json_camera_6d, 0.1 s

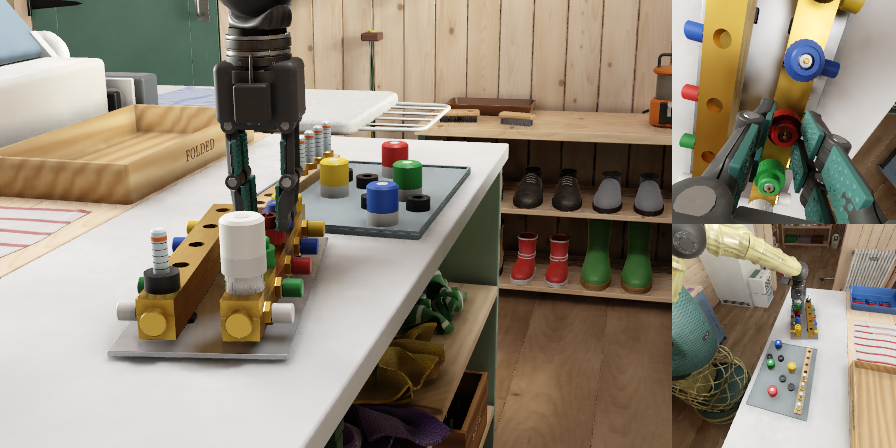R -70 -17 973, 3 96 28, 99 1 -13, 27. Camera 350, -2 -96 -28
{"arm": {"position": [-0.070, -0.017, 0.973], "rotation": [0.132, -0.277, 0.952, 0.991, 0.011, -0.134], "gripper": 0.027}}

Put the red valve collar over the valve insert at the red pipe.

{"arm": {"position": [-0.070, -0.018, 0.971], "rotation": [0.004, -0.278, 0.961, 1.000, -0.026, -0.012], "gripper": 0.027}}
